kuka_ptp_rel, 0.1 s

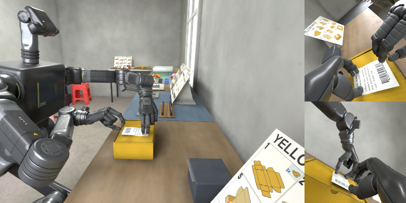R joints 70 26 -99 137 -34 -111 88, 439 -39 109, 78 4 -62, 62 -3 78, 17, tips 15 31 125, 24 62 125, 6 62 125, -10 41 66, -22 39 60. L joints 94 25 -84 85 97 -56 -18, 542 -17 88, 1 -3 -100, -26 97 -3, 35, tips 15 -22 124, 24 -72 125, 6 -72 125, -10 -40 66, -22 -39 59. Torso joints 191. Base. Camera 644 -730 421, -9 96 -28, 100 10 0

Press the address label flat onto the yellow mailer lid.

R: PTP_REL {A1 -1.55, A2 5.07, A3 2.95, A4 0.79, A5 0.60, A6 4.90, A7 0.23}
R: GRIP(16.8)
L: PTP_REL {A1 0.46, A2 0.29, A3 0.08, A4 0.94, A5 -0.03, A6 -0.21, A7 0.87}
L: GRIP(36.2)
